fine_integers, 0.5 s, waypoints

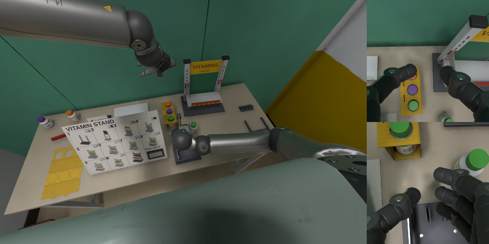R 475 -83 135, 60 -9 -80, -6 -100 8, 16, tips 0 -18 145, 23 16 147, 0 16 146, -23 16 147. L 664 -52 402, 68 -19 -70, -15 -98 12, 25, tips 0 22 145, 23 -102 129, 0 -20 147, -23 -102 129. Base. Camera 123 -17 786, 52 -12 -84, -23 -97 0
47496,-8267,13515,28943,-458,9683,1567,0,-1751,14486,2303,1555,14692,0,1586,14644,-2303,1575,14651,66360,-5214,40154,27504,-1425,11188,2509,0,2240,14504,2303,-10236,12943,0,-2039,14662,-2303,-10224,12925,0,0,0

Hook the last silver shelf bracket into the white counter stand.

42456,-5160,10056,29024,-152,9719,1651,0,-1810,14469,2303,1544,14696,0,1656,14641,-2303,1546,14649,66382,-5126,40151,27521,-1431,11169,2512,0,2254,14531,2303,-10269,12948,0,-2017,14667,-2303,-10228,12913,7,-2,0
